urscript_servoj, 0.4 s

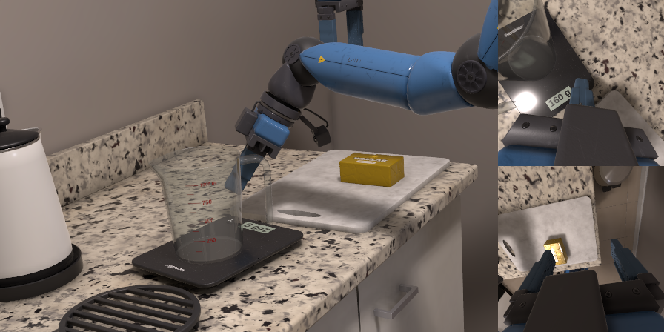R joints 0 48 64 0 -113 0, 684 -216 230, 0 0 -100, 0 -100 0, 94. L joints -14 27 69 -28 -74 54, 682 176 82, 45 36 -82, 62 -79 -1, 0. Torso joints 830. Camera -64 1184 483, 55 -78 -29, -83 -55 -10
servoj([-0.0003, 0.8411, 1.1232, -0.0005, -1.9637, 0.0003]) # right
rq_move(0) # right
servoj([-0.2357, 0.4632, 1.2014, -0.4958, -1.2911, 0.9479]) # left
rq_move(255) # left
set_torso([0.830])

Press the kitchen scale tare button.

servoj([0.0003, 0.8413, 1.1224, 0.0001, -1.9640, 0.0000]) # right
servoj([-0.2144, 0.5234, 0.9937, -0.5151, -1.1419, 1.0058]) # left
rq_move(253) # left
